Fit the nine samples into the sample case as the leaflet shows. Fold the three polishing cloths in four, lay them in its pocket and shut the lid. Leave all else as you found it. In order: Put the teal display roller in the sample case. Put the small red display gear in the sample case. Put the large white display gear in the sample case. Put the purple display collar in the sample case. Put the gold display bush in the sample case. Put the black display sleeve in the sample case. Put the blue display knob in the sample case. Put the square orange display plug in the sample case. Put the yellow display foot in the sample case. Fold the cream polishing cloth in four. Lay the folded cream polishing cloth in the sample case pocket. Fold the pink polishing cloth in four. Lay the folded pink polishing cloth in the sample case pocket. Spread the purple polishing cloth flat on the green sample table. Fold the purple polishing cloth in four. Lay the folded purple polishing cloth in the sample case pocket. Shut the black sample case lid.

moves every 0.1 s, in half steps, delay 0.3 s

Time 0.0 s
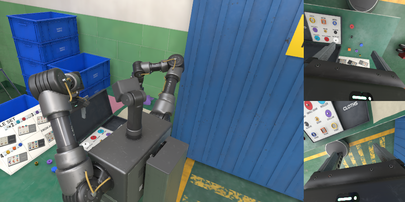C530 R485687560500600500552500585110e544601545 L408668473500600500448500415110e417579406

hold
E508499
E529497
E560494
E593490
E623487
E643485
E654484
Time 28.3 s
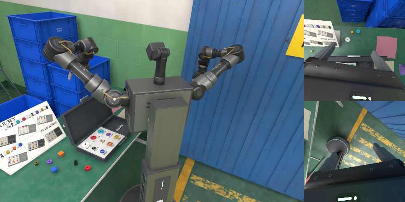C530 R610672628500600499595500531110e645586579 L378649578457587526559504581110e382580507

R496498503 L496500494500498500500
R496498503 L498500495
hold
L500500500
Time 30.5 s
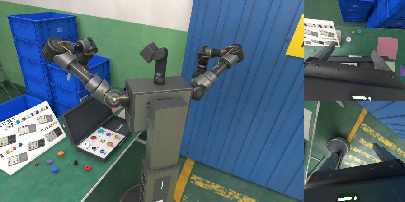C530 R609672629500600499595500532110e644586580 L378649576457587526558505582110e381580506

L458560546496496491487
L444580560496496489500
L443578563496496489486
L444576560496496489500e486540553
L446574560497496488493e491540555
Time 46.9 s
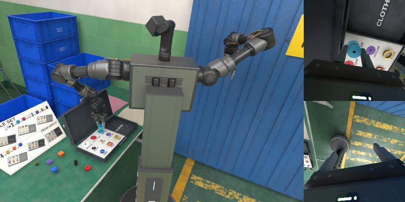C530 R643638597500600499600500502110e662552540 L420743561506599513590500457040e369631543

hold
hold
hold
hold
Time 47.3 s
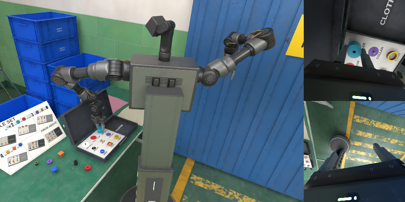C530 R643638597500600499600500502110e662552540 L420745561506599513591500457040e369631543

L502498499
hold
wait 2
L500504500
L500508500
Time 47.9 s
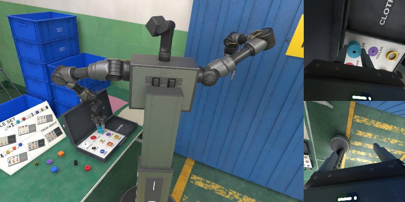C530 R643638597500600499600500502110e662552540 L420745561506599513590500457040e369631543

L500510500
L500508500
L499508498
L499508498
L500508500
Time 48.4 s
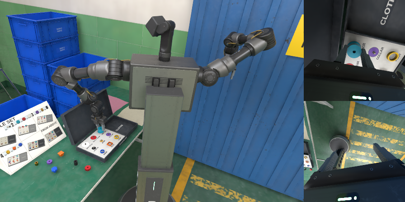C530 R643638597500600499600500502110e662552540 L420746561506599513591500458040e369632543

L500506500
L500506500
L500506500
L500506500
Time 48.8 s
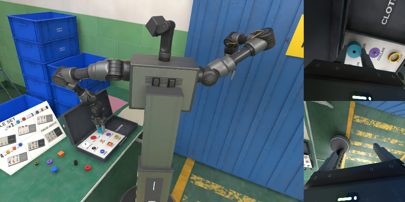C530 R643638597500600499600500502110e662552540 L420748561506599513590500457040e370633544

L500508500
L500508500
L500510500
hold
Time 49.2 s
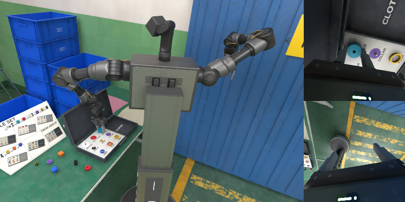C530 R643638597500600499600500502110e662552540 L420749561506599513591500457040e370634544

hold
hold
L500512500500500500509
L500510500
L500508500
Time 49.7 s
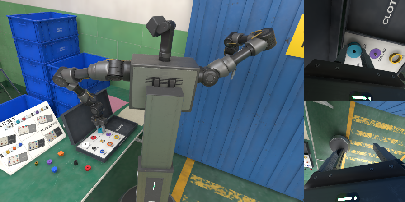C530 R643638597500600499600501502110e662552540 L420749561506599513591500457040e370634544

L500506500
L500500500
L499496498
hold
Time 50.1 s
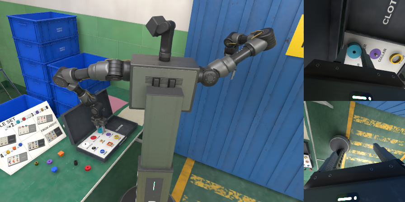C530 R643638597500600499600500502110e662552540 L420750561506599513590500457040e370634544

hold
L500496500
L500494500
L500492500
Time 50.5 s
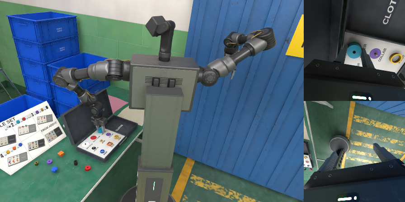C530 R643638597500600499600500502110e662552540 L420749561506599513591500457040e370634544

L500492500
hold
hold
hold
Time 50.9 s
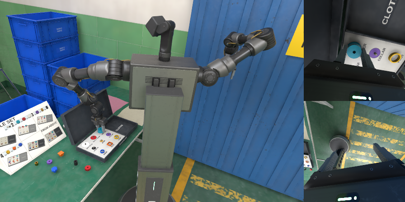C530 R643638597500600499600500502110e662552540 L420748561506599513591500457040e370633543

L500504500
L500508500
L500510500
L500508500500500500510
L502504499500500500507
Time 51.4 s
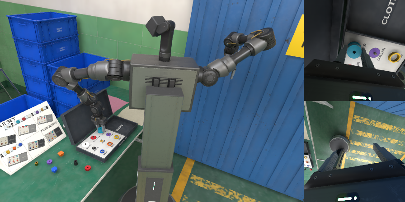C530 R643638597500600499600500502110e662552540 L420748561506599513591500457040e370634544

L502502499
hold
hold
L500496500
